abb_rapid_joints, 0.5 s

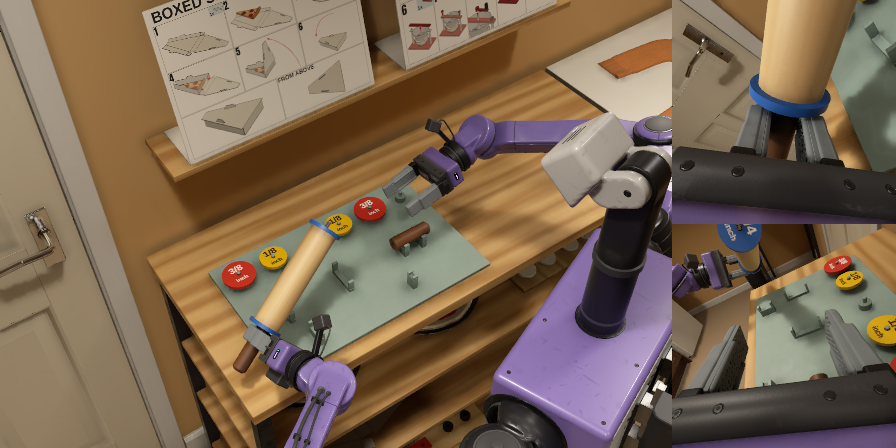R joints 61 79 107 102 145 54 -88, 533 -236 171, 33 90 -28, 89 -40 -24, 77. L joints 86 56 67 122 -30 64 29, 586 154 110, 94 -19 -27, -33 -47 -82, 27. Torso joints 754. Base. Camera -110 776 1365, 43 -54 -73, -81 -59 -4
T_ROB_R: MoveAbsJ [61.5,78.7,107.4,101.9,144.8,54.0,-87.6], vmax, fine, tool0;
T_ROB_R: g_MoveTo 76.7;
T_ROB_L: MoveAbsJ [85.5,56.4,67.1,121.7,-29.9,64.0,29.2], vmax, fine, tool0;
T_ROB_L: g_MoveTo 26.9;
Set_torso [754.1];
Set_base [0.0,0.0,0.0];

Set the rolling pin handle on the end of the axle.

T_ROB_R: MoveAbsJ [54.7,82.4,103.5,91.8,147.1,66.0,-119.7], vmax, fine, tool0;
T_ROB_R: g_MoveTo 42.5;
T_ROB_L: MoveAbsJ [85.4,56.6,67.3,121.8,-30.2,63.9,29.9], vmax, fine, tool0;
T_ROB_L: g_MoveTo 17.0;
